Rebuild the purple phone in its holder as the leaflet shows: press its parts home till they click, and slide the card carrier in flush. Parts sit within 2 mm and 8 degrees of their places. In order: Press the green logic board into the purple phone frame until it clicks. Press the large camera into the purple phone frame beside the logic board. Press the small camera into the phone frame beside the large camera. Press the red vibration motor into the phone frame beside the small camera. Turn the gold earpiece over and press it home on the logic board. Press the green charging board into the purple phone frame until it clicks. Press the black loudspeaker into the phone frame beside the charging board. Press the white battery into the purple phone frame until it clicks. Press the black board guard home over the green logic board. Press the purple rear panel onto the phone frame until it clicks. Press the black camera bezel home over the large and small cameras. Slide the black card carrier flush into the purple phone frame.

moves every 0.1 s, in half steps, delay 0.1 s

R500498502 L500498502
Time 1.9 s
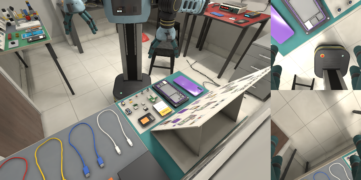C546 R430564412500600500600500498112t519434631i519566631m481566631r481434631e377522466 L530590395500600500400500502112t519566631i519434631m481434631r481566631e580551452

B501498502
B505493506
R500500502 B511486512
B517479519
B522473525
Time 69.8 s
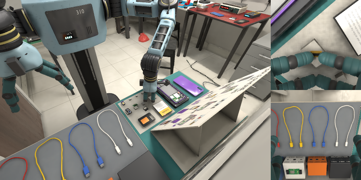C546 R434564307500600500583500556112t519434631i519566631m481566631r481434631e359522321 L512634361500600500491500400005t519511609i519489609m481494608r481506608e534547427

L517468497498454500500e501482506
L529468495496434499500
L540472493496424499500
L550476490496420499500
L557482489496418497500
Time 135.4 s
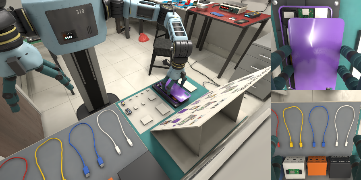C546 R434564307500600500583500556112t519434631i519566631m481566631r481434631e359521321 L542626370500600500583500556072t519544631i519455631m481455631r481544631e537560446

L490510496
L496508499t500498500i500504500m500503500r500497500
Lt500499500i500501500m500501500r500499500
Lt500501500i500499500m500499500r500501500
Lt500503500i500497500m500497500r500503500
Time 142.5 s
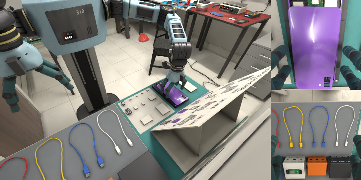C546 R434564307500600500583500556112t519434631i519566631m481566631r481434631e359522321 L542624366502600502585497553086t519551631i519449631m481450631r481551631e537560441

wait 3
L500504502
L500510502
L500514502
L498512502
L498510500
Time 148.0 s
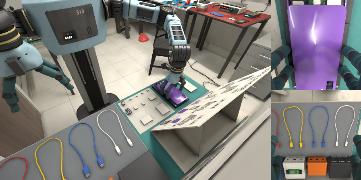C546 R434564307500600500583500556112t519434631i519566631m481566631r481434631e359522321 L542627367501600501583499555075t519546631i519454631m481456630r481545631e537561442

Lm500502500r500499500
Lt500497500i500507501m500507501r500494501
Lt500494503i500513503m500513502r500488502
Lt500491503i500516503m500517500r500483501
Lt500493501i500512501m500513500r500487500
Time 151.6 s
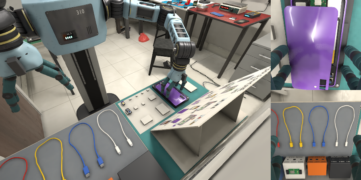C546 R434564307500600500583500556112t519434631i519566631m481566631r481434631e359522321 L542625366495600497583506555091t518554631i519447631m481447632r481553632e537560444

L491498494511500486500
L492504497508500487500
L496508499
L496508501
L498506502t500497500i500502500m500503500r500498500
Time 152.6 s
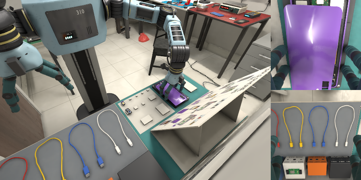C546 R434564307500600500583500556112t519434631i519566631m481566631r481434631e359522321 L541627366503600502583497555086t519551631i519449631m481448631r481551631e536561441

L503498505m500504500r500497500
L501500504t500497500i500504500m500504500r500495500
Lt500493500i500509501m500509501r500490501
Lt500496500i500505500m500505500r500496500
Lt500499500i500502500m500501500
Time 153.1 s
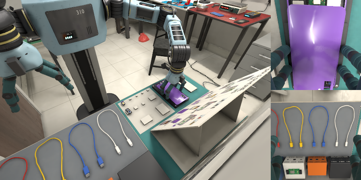C546 R434564307500600500583500556112t519434631i519566631m481566631r481434631e359522321 L542627366503600502583497555074t519544631i519454631m481453631r481543631e536561442

Lt500497500i500507500m500506500r500494500
Lt500494500i500509500m500509500r500491500
Li500510500m500510500r500491500
Li500510500r500492499
Li500509500m500508500
Lt500496500i500508500m500507500r500494499
Li500507500m500506500
Lt500497500i500506500m500505500r500495500
L500500502r500496500
L497500506500498500500t500498500i500505500m500504500
L494500511
L494500513500496500500r500497500
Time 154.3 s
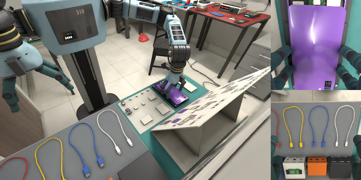C546 R434564307500600500583500556112t519434631i519566631m481566631r481434631e360522321 L541627367502600502583497556072t519543631i519456631m481454631r481542631e537561442

L494500513
L494500511i500504500
L494500509500498500500
hold
L497500506
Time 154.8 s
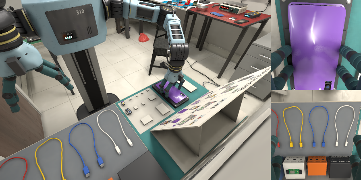C546 R434564307500600500583500556112t519434631i519566631m481566631r481434631e359522321 L541627369502600502582497558072t519543631i519455631m481454631r481543631e537561444

Lt500498500m500503500
Lr500497500
Lt500499500i500503500m500502500r500498500
Lm500501500
Li500502500r500499500
hold
Lt500500501
hold
Lt500499500i500501500m500501500r500499500
Lt500499499i500501500m500501500r500499500
Lt500502499i500498500m500498500r500502500
Lt500504500i500496500m500495500r500505501
L498500500t500504500i500495500
hold
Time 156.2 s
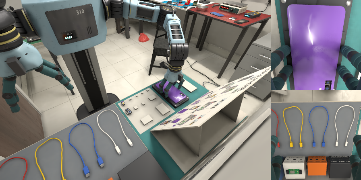C546 R434564307500600500583500556112t519434631i519566631m481566631r481434631e360522321 L541627369502600502582497558079t519547631i519452631m481451631r481546631e537561444

Lm500497500
hold
Lm500499500
hold
Lm500501500
hold
Lt500501500i500501500r500501500
Lm500501500
L500496502500502500500
L498486502498504502500
L497476504497506504500m500501500
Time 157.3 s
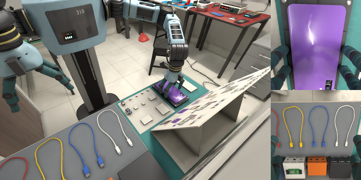C546 R434564307500600500583500556112t519434631i519566631m481566631r481434631e359522321 L540626369502600501582497557082t519549631i519450631m481449631r481548631e537560444

L497474504497504504500
L498478502
L498486500m500501500
L498492500
hold
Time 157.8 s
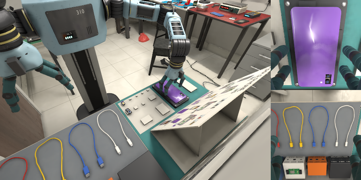C546 R434564307500600500583500556112t519434631i519566631m481566631r481434631e359522321 L540623369500600500583499555082t519549631i519450631m481450631r481548631e537559445

hold
Lt500492494i500512490m500511491r500491491
Lt500487487i500514487m500514487r500489488
Lt500484485i500517485m500517485r500484484
Lt500496499i500504500m500505500r500495500
Lt500499498i500504495m500504495r500496495
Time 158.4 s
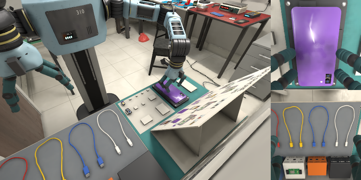C546 R434564307500600500583500556112t519434631i519566631m481566631r481434631e359522321 L540623369500600500583499555051t518534619i519466618m481466619r481534619e537559445

Lt500500499i500501499m500501499r500500499
Lt500495495i500506496m500506496r500494496
Lt500500499i500499500m500499500r500501500
Lt500498499i500504498m500504498r500496498
Lt500498497i500501497m500501497r500499496
Lt500498499i500502499m500502499r500499499
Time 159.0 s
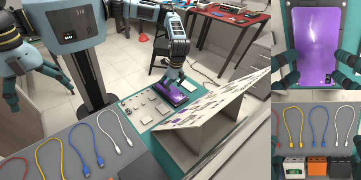C546 R434564307500600500583500556112t519434631i519566631m481566631r481434631e359522321 L540623369500600500583499555045t518531616i519470616m481470616r481531617e537559445

Lt500496498i500506498m500506498r500495498
L498504502t500500499i500499499m500499499r500500499
L498516502r500500498
L498526502
L500530502
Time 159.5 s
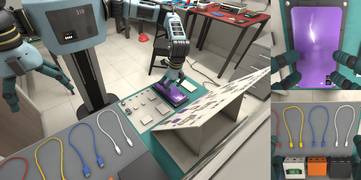C546 R434564307500600500583500556112t519434631i519566631m481566631r481434631e359522321 L540625369500600500583499555044t518530614i519470614m481470615r481530614e537560445

L500528502
L500520502
L498514502
L498510502
L498510502
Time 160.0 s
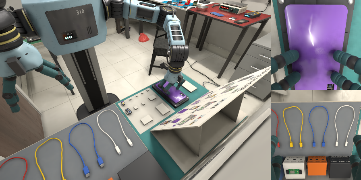C546 R434564307500600500583500556112t519434631i519566631m481566631r481434631e359522321 L540629369500600500583499555045t518530614i519470614m481469614r481530614e537562445

L500514502
L500520502e499500494
L500528502
L500530502
hold
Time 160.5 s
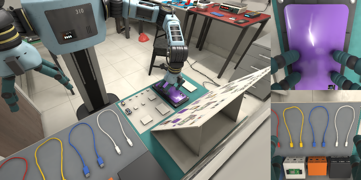C546 R433564307500600500583500556112t519434631i519566631m481566631r481434631e360521321 L540630369501600500583499555043t519530614i519470614m481470614r481530614e537561444

L499524504i500499501
L501514504t500501501
L501502504
L501490504
L499486504
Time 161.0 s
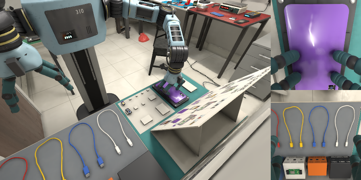C546 R434564307500600500583500556112t519434631i519566631m481566631r481434631e360522321 L540630369500600501583499555044t519530614i519470614m481470614r481530614e537561444

L499486504i500499501m500499501
hold
hold
L498498500i500501500
hold
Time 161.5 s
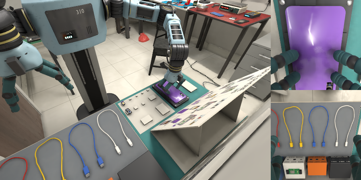C546 R434564307500600500583500556112t519434631i519566631m481566631r481434631e359522321 L540628369501600500583499555045t519531615i519469615m481469615r481530614e537560445

hold
hold
L492492497498500502500
L483488491498498502500
L465486480498496502500
L447488467498494502500t500495496i500504496m500505496r500496496
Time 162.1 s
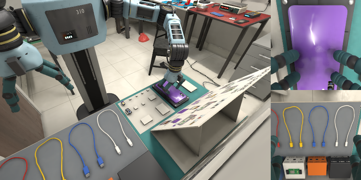C546 R434564307500600500583500556112t519434631i519566631m481566631r481434631e359522321 L539627368500600499583500556045t519531615i519470615m481469615r481530614e537560444

L425490453496494501500t500491494i500509494m500509494r500491495
L406492442495494503500t500491495m500509495r500491496
L393494435493494503500t500491498i500508497m500509497r500491498
L388498430493494503500t500498499i500502498m500503498r500497498
L386500428493494503500t500497498i500505497m500505497r500495497
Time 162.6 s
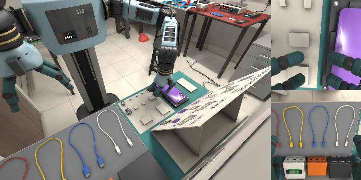C546 R434564307500600500583500556112t519434631i519566631m481566631r481434631e359522321 L521625357499600497580503560024t519520609i519479609m481479609r481520610e534563432

L386502428493494503500t500499499i500501499m500501499r500498499e468512415
L390504431493494503500t500497499i500504499m500504499r500496499
L394508433493492503500t500496499i500505498m500505498r500495498
L406512442493494503500t500500501i500500501m500500501r500500501
L423516452495494503500t500499500i500502500m500502500r500497500
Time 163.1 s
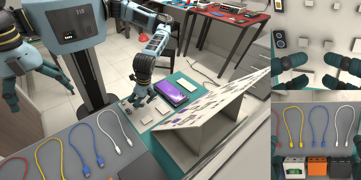C546 R434564307500600500583500556112t519434631i519566631m481566631r481434631e359522321 L498626341497600493577507563016t519516607i519484607m481484607r481515607e526566415

L448518469495496503500t500501502i500499502m500499502r500502502
L468520483
L487516494496498501500
hold
hold
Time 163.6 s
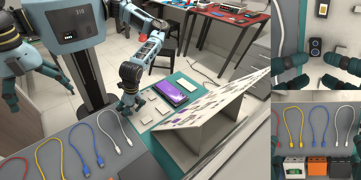C546 R434564307500600500583500556112t519434631i519566631m481566631r481434631e359522321 L489630336496599491575509565018t519517609i519483609m481483609r481517609e523568411

hold
L498506502500502500500
L496514501
L496518499502504502500
L498518500
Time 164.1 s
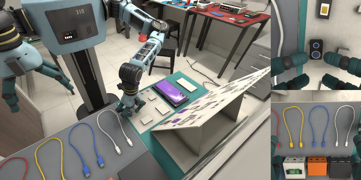C546 R434564307500600500583500556112t519434631i519566631m481566631r481434631e359522321 L489632335495599491576510564018t519517609i519483609m481483609r481517609e522569410

L500514502
L500510502
hold
hold
hold
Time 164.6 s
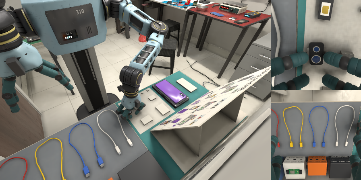C546 R434564307500600500583500556112t519434631i519566631m481566631r481434631e359522321 L488635335495599491576510564018t519517609i519483609m481483609r481517609e521570410

Lt500495499i500505500m500505500r500495500
hold
Lt500495500m500505500r500495500
Lt500495500i500505500m500505500r500495500
Lt500500501i500505500m500505500r500495500
Lt500501500i500500501m500505500r500495500
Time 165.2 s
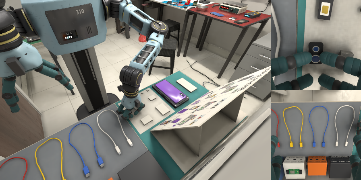C546 R434564307500600500583500556112t519434631i519566631m481566631r481434631e359522321 L489634335494599491576510564008t519512610i519487610m481490609r481510609e522570410

Li500500499m500505500r500495500
Lt500498499i500502499m500500499r500500499
Lt500496498i500505497m500502498r500498498
Lt500495497i500507496m500504496r500496496
Lt500494496i500509494m500506495r500494495
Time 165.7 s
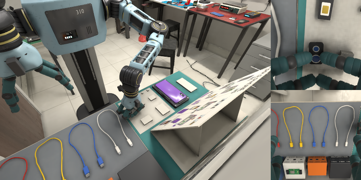C546 R434564307500600500583500556112t519434631i519566631m481566631r481434631e359522321 L488634335494599491576510564008t519512609i519488609m481494607r481506607e521570410

Lm500505496r500495496
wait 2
L500494502
L502486502
L511476506500502500500
L525468510500502498500
L548466518502504498500
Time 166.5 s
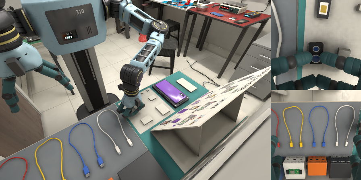C546 R434564307500600500583500556112t519434631i519566631m481566631r481434631e359522321 L490631336495599491577510563008t519512609i519488609m481494607r481506607e523569411

L571468524503504496500
L594474530503504496500
L609480537503504496500
L617486538503504496500
L619488540503504496500
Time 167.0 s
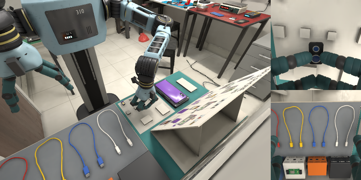C546 R434564307500600500583500556112t519434631i519566631m481566631r481434631e359522321 L509626342496600493579507561008t519512609i519488609m481494607r481506607e529565420

L621492539503504494500
L621494539503504494500
L621498539505504495500
L619500540503504496500
L615504540503506496500
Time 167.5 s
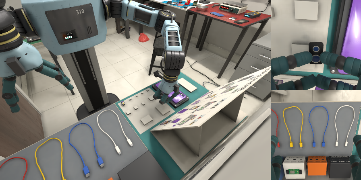C546 R434564307500600500583500556112t519434631i519566631m481566631r481434631e359522321 L535625350499600495581504559008t519512609i519488609m481494607r481506607e533562429

L609506537503506494500
L596508532
L577508525503504494500
L552512519
L531514511501502496500
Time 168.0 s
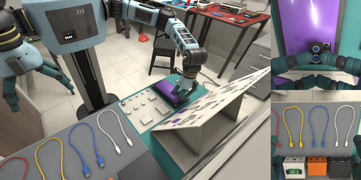C546 R434564307500600500583500556112t519434631i519566631m481566631r481434631e359522321 L555627356501600497583501556008t519512609i519488609m481494607r481506607e534562431

L513512506
hold
hold
hold
L498502502
L498504502
